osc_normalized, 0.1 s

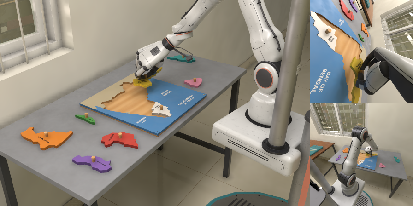R 690 56 91, 51 -5 -86, 12 99 1, 1, tips 25 50 154, 26 80 157, 9 64 89, -14 61 80, -31 60 72. Base. Camera -513 1162 870, 62 -61 -49, -70 -71 -1

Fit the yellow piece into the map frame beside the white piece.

[-0.072, 0.080, -0.012, -0.005, 0.014, 0.151, 1.00, 0.000, 0.000, 0.000, 0.000, 0.000, 0.000, 0.000, 0.000, 0.000, 0.000, 0.000, 0.000, 0.000, 0.000, 0.000, 0.000, 0.000, 0.000]
